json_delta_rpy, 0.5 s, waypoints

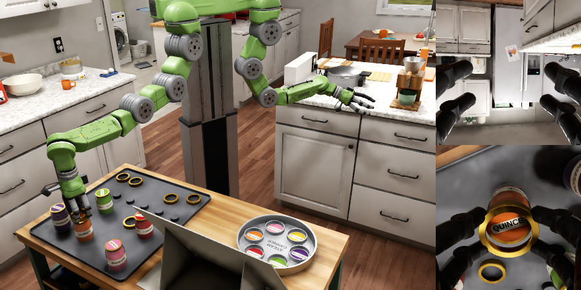R 282 -738 112, 0 0 -100, -99 -12 0, 40, tips 19 -27 146, 18 28 146, -18 28 145, -18 -27 145. L 329 634 167, 77 54 -35, -57 82 0, 67, tips 18 42 147, 18 -42 147, -18 -42 147, -18 42 147. Base. Camera 1420 -846 883, -77 44 -46, 52 85 -5

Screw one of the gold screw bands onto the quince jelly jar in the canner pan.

{"right": {"position": {"x": -0.9, "y": -0.1, "z": -8.8}, "rotation": {"roll": -0.2, "pitch": -0.1, "yaw": 0.0}, "grip": 0.20, "thumb": {"thumb_x": -0.4, "thumb_y": 28.9, "thumb_z": -11.9}, "index": {"index_x": 3.0, "index_y": -42.0, "index_z": -20.0}, "middle": {"middle_x": 3.0, "middle_y": -42.1, "middle_z": -20.1}, "ring": {"ring_x": 3.0, "ring_y": 40.0, "ring_z": -18.1}}, "left": {"position": {"x": 0.1, "y": -0.2, "z": 0.0}, "rotation": {"roll": -0.1, "pitch": 0.0, "yaw": 0.0}, "grip": 0.54, "thumb": {"thumb_x": 0.0, "thumb_y": 0.6, "thumb_z": 0.0}, "index": {"index_x": 0.0, "index_y": -0.2, "index_z": 0.0}, "middle": {"middle_x": 0.0, "middle_y": -0.2, "middle_z": 0.0}, "ring": {"ring_x": 0.0, "ring_y": 0.1, "ring_z": 0.0}}}
